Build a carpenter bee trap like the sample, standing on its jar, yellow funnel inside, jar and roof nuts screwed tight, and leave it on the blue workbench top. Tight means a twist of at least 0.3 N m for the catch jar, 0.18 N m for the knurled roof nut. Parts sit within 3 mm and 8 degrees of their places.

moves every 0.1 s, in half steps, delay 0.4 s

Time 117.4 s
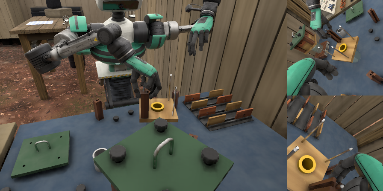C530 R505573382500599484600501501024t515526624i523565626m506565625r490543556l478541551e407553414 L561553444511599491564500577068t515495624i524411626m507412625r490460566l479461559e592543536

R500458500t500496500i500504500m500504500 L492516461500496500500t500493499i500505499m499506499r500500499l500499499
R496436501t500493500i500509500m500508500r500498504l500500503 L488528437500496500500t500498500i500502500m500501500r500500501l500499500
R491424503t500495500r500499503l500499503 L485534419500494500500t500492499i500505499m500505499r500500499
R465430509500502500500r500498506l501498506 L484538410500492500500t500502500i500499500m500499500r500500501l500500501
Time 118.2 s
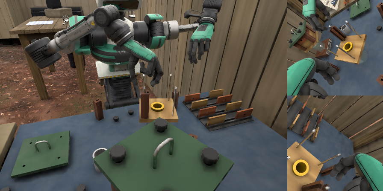C530 R503559382500599484600500501042t515518624i524575625m507575625r490542559l478541554e409548414 L558559429511599493560499580040t515480624i524425625m506425625r490460565l478460559e593540527

R401498524502510501500r500500502 L483540408496492499500e484488423
R401500524502510501500r500500502l501500501 L483540408498492499500e477492423
R401502524502510501500r500500502 L483540406497492501500
R401500524502510501500 L483538406497492501500
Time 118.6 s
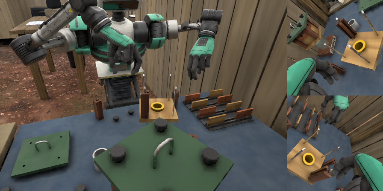C530 R485553387499599484600500495044t515518624i524576625m506577626r490540563l478540558e395546416 L554568410512599494556499583045t515484624i524423625m506423625r490460566l478461560e592536511

R401502526504510501500 L483542408498490499500
R401500524502510501500 L483540406496490499500
R401500524502510501500 L483540406496492499500
R404500523503510499500 L486540411498492499500e444516422
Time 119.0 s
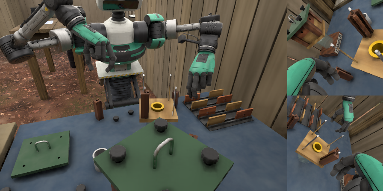C530 R464553392498599484599500487044t515518624i524576625m506577626r490540566l479540559e376547425 L550577390511599494551499586046t515484624i524423625m506423625r490460566l478461560e587534494

R408500522503508499500 L486540417498492499500e441514432
R424500519502506501500 L490540442
R442498514502506501500 L495540471
R467500510 L501530490
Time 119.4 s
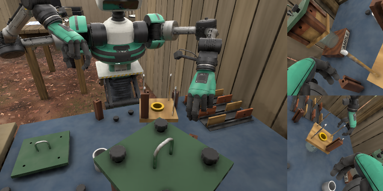C530 R443552397497599485598499479044t515518624i524576625m506577626r490540566l479540559e360547440 L546586370512599495546499589046t515484624i524423625m506423625r490460566l478461560e578537476

hold
hold
hold
hold
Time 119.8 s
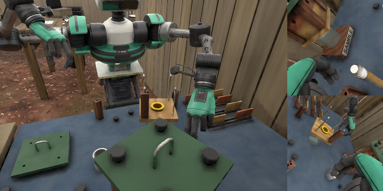C530 R428553401497599486597499475044t515518624i524576625m506577626r490540566l479540559e349545456 L544595360512599495543499590046t515484624i524423625m506423625r490460566l478461560e568541465

hold
hold
hold
hold
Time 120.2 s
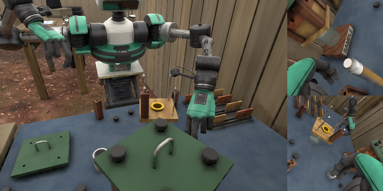C530 R428553401497599486597499475044t515518624i524576625m506577626r490540566l479540559e348544458 L544595359513599494543500590046t515484624i524423625m506423625r490460566l478461560e568542465

L499516504500496500500
L498534506500494500500
L499542504
L499536502500498500500
L500522500
hold
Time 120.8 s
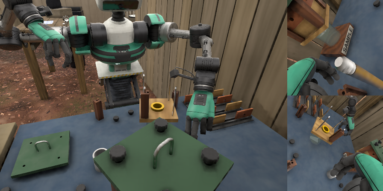C530 R428553401497599486597499475044t515518624i524576625m506577626r490540566l479540559e348544457 L544598360513599494541500591046t515484624i524423625m506423625r490460566l478461560e568542465

hold
hold
Lt500497500i500503500m500502500
Lt500495500i500505500m500504500
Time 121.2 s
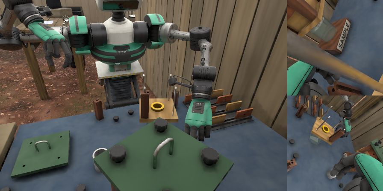C530 R428553401497599486597499475044t515518624i524576625m506577626r490540566l479540559e348544457 L544604360513599494540500592046t515484624i524423625m506423625r490460566l478461560e569545465

Li500505500m500504500
Lt500496500i500505500m500504500
Lt500497500i500505500m500504500
Lt499497500i500505500m500504500
Lt499497500i500505500m500504500
Lt500497500i500505500m500504500
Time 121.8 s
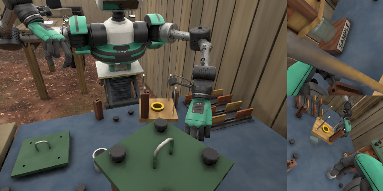C530 R428553401497599486597499475044t515518624i524576625m506577626r490540566l479540559e348544457 L544604360513599494540500592038t515480624i524427625m506427625r490460566l478461560e569545465

Lt500496500i500505500m500504500
Lt500501500i500501500m500504500
Lm500504500
Lt501496499i499503499m500500499
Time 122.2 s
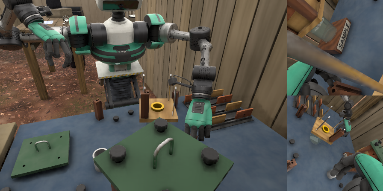C530 R428553401497599486597499475044t515518624i524576625m506577626r490540566l479540559e348544457 L544604360513599494540500592029t515476624i524433625m506431625r490460566l478461560e569545465

Lt501490498i499505499m500501499r500500498l501500498
Lt501486497i499507498m500502498r500500497
L499496502m500504499r500500497l501500497
L501474503r500500497
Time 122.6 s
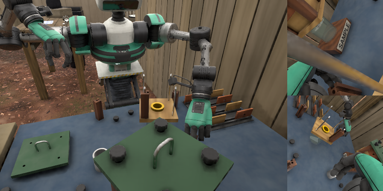C530 R428553401497599486597499475044t515518624i524576625m506577626r490540566l479540559e348544457 L544604360513599494540500592027t515477624i524435626m506436625r490460566l478461560e569545465

L503450505r500500497l501500497
L507428517500498500500r500500497e514464515
L514416528500494500500r500500497l500500498e521454526
L518406534500492500500r500499497l500500498e523452533
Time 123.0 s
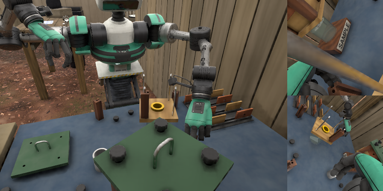C530 R428553401497599486597499475044t515518624i524576625m506577626r490540566l479540559e348544457 L544604360513599494540500592024t515474624i524436625m506435624r490460564l479461558e569545466

L518404535500494500500e520458530
L518406535502494501500r500499498l500499498e516458533
L516406535502494501500
L516404533502494501500
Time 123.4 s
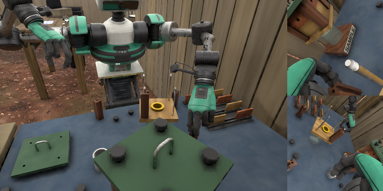C530 R428553401497599487597499475044t515518624i524576625m506577626r490540566l479540559e348544457 L546590363513599494538500592024t515474624i524436625m506435625r490460560l479460555e572538469

L518402534500492500500r500499499l500499499
L517404537500492500500
L516406541502492501500e503464528
L509412547502490501500t502489498r499499499e504462533
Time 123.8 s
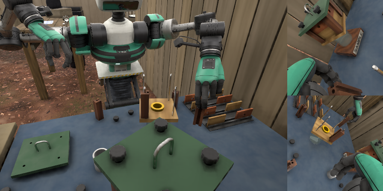C530 R428553401497599487597499475044t515518624i524576625m506577626r490540566l479540559e349545457 L550570371513599495534500594024t515474624i524436625m506435625r490459558l479460552e576529476

L503424560502486501500
L483450575502482501500
L464478583501478498500
L441494575501478498500
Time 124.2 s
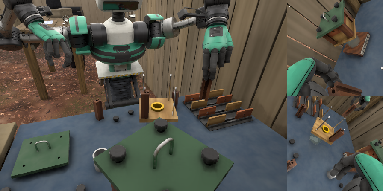C530 R428553401497599486597499475044t515518624i524576625m506577626r490540566l479540559e348544457 L554550378513599496528501596024t515474624i524436625m506435625r490458557l478459551e577522482

L424500563502480501500e498476525
L417500552502480501500
L420502543502484501500
L439512530502488501500
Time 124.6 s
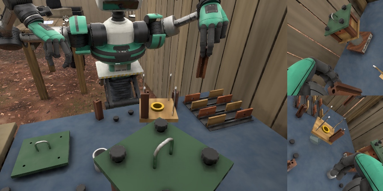C530 R428553401497599487597499475044t515518624i524576625m506577626r490540566l479540559e348544458 L551538393514599497516501599024t515474624i524436625m506435625r490458556l478459551e581518492

L465522518
L485516508502498501500
hold
hold
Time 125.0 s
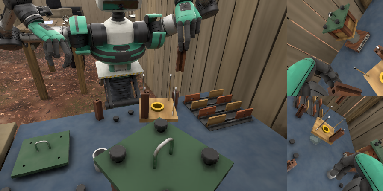C530 R428553401497599486597499475044t515518624i524576625m506577626r490540566l479540559e348544457 L535538405514599499501501600024t515474624i524436625m506435625r490458556l478459551e580513495

hold
L500502500500496500500
L499504497500492500500
L499504497500492500500
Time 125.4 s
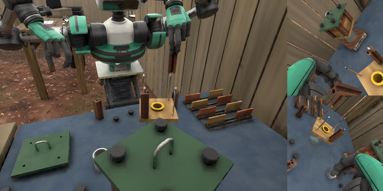C530 R428553401497599486597499475044t515518624i524576625m506577626r490540566l479540559e348544457 L530541408514599500498500600024t515474624i524436625m506435625r490458556l478459551e579512494

L499502497501494498500
L498502499501496498500
L500500500
hold
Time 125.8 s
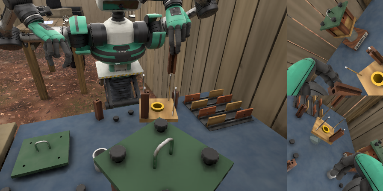C530 R428553401497599486597499475044t515518624i524576625m506577626r490540566l479540559e348544458 L530542408514599501495500600024t515474624i524436625m506435625r490458556l478459551e579512494

hold
hold
hold
hold
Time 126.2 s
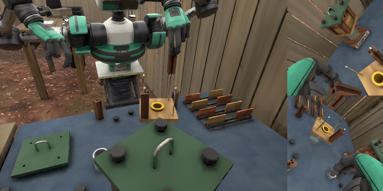C530 R428553401497599486597499475044t515518624i524576625m506577626r490540566l479540559e348544458 L530542407515599502492499600024t515474624i524436625m506435625r490458556l478459551e578511493

hold
L502504501
L502510501
L500512500
L497512501
L499512502
L500510500
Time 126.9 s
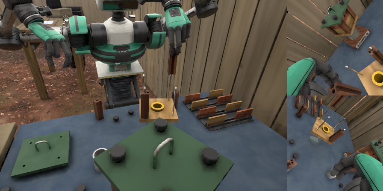C530 R428553401497599486597499475044t515518624i524576625m506577626r490540566l479540559e348544458 L530543407515599502492500600024t515474624i524436625m506435625r490458556l478459551e578511493

hold
hold
hold
L499520502e503500505
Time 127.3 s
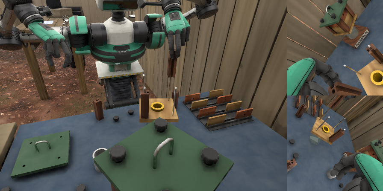C530 R428553401497599486597499475044t515518624i524576625m506577626r490540566l479540559e348544458 L530546407515599502492499600024t515474624i524436625m506435625r490458556l478459551e579512493

L499542502
L500552500
L500554500
L500554500
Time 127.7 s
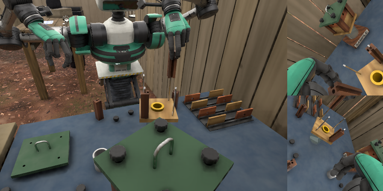C530 R428553401497599486597499475044t515518624i524576625m506577626r490540566l479540559e348544458 L530546407515599502492500600024t515474624i524436625m506435625r490458556l478459551e579513493

L500554500
L500552500e507514498
L499552502e506512500
L499548502e506512500
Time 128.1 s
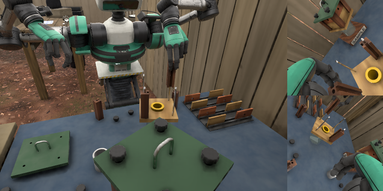C530 R428553401497599486597499475044t515518624i524576625m506577626r490540566l479540559e348544458 L530558407515599502492499600024t515474624i524436625m506435625r490458556l478459551e580515493

L500544500
L501524498
hold
L499500502
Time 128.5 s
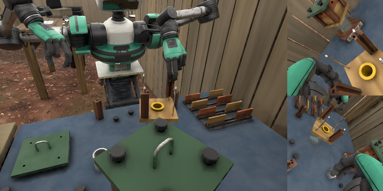C530 R428553401497599486597499475044t515518624i524576625m506577626r490540566l479540559e348544458 L530569408515599502492499600024t515474624i524436625m506435625r490458556l478459551e582519492

hold
hold
hold
Lt500494499i500503499m500502499
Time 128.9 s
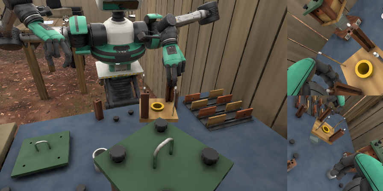C530 R428553401497599486597499475044t515518624i524576625m506577626r490540566l479540559e348544457 L530574407515599501492500600024t515474624i524436625m506435625r490458556l478459551e582521492

L500500500t499500500i500501500m500501500
Lt500501500i500499500m500499500
L500496500t500502500i500498500m500498500
L500476500i500497500m500497500
L502450501t500502500i500497500m500497500
L504432506500504500500t501507500i500490500m500491500r500500503l500501502
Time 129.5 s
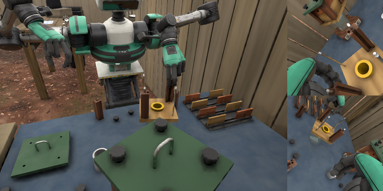C530 R428553401497599486597499475044t515518624i524576625m506577626r490540566l479540559e348544457 L530574407515599502492500600025t514476624i524436626m506435625r490458556l478459551e582521492

L511424516500508500500r500501504l501502505
L531436540500522500500t500504500r501503504l500501504e523502558
L551454561500536500500r500501505
L562470574499544502500r500501505l500500502
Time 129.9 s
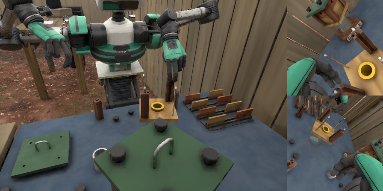C530 R428553401497599486597499475044t515518624i524576625m506577626r490540566l479540559e348544457 L530567407515599501493500600031t514478624i524432626m506431625r490458556l478459551e582519492

L564480579499544502500
L566488579500542500500l501500502
L565496577501542498500r500500502
L562500574503544499500r500500501l500500502
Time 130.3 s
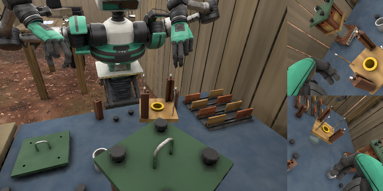C530 R428553401497599486597499475044t515518624i524576625m506577626r490540566l479540559e348544457 L538555417515599498512500599044t515483624i524424625m506424625r490460562l478460556e587521504

L559502570502544501500
L549500556502536501500l500501501
L535500541502526501500
L518502521502514501500
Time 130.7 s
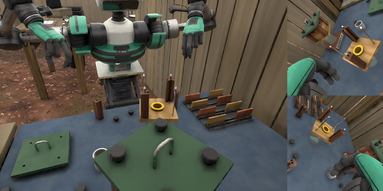C530 R428553401497599486597499475044t515518624i524576625m506577626r490540566l479540559e348544458 L551552433513599493542501591044t515483624i524424625m506424625r490460566l479460558e593534524

L506502506l501500500
L500500500
hold
R503500503t500499500i500501500m500501500
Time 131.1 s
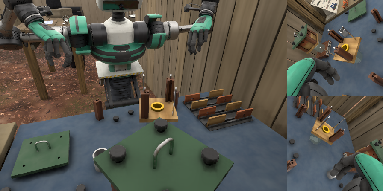C530 R428553401497599486597499475044t515518624i524576625m506577626r490540566l479540559e348544458 L561552444511599490563501578044t515483624i524424625m506424625r490460566l478461559e592543536

R525508508
R551516517500502500500
R576524524500504500500
R592528529500506500500
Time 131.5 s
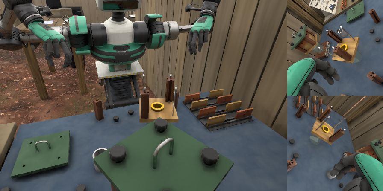C530 R428553401497599486597499475044t515518624i524576625m506577626r490540566l479540559e348544457 L561553444510599491563500578044t515483624i524424625m506424625r490460566l479461559e592543537

R599532533500506500500e541514436
R600532534500504500500e551512431
R600530534500504500500
R599530533498506499500
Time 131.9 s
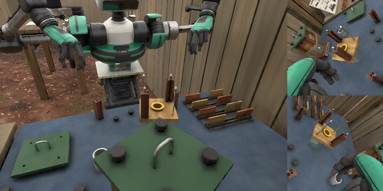C530 R440557405497599487596500473045t515517624i524577625m506577626r490540566l479540559e351546452 L561553444510599491563500578044t515483624i524424625m506424625r490460566l479461559e592543536

R599530533498506499500
R600530534501504498500
R600532534501504498500
R599532533498506499500
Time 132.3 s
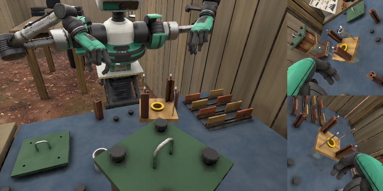C530 R462563412495599487595501469045t515517624i524577625m506577626r490540566l479540559e362549437 L561553444511599491563500578044t515483624i524424625m506424625r490460566l479461559e592543536

R599532533498506499500e602500460
R601532532e603500469
R601530532501504498500e605502476
R599532533501506498500
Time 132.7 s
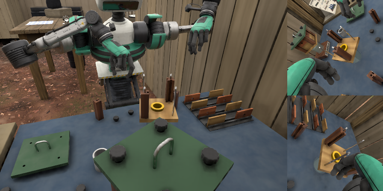C530 R483570418495599487594500465045t515517624i524577625m506577626r490540566l479540559e381552422 L561553444511599491563500578044t515483624i524424625m506424625r490460566l479461559e592543536

R599532531498506499500
R599532531498506499500
R599532531501506498500
R599532531501506498500
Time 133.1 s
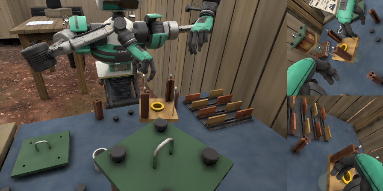C530 R505577425495599488592500462045t515517624i524577625m506577626r490540566l479540559e404552415 L561553444511599491563500578044t515483624i524424625m506424625r490460566l479461559e592543536

R595532530e593500525
R586532527498504499500
R556536517
R525542506501502498500
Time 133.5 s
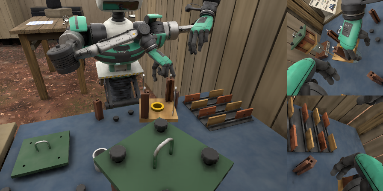C530 R526584432494599488591500458045t515517624i524577625m506577626r490540566l479540559e427553415 L561553444511599491563500578044t515483624i524424625m506424625r490460566l479461559e592543536

R507528498
hold
hold
hold
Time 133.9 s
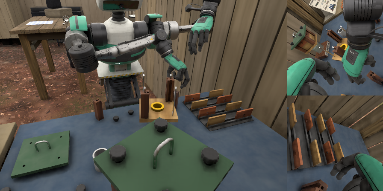C530 R542591437493599487590500456045t515517624i524577625m506578626r490540566l479540559e444554420 L561553444510599491563500578044t515483624i524424625m506424625r490460566l479461559e592543536

R498518499500498500500
R496536499500496500500
R496542499
R498538499
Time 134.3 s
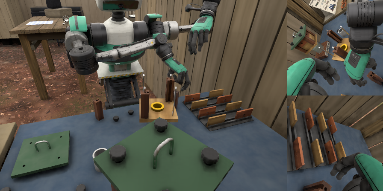C530 R542594437494599488589500455045t515517624i524577625m506578626r490540566l479540559e444556420 L561553444510599491563500578044t515483624i524424625m506424625r490460566l479461559e592543536

R500524500
hold
hold
hold
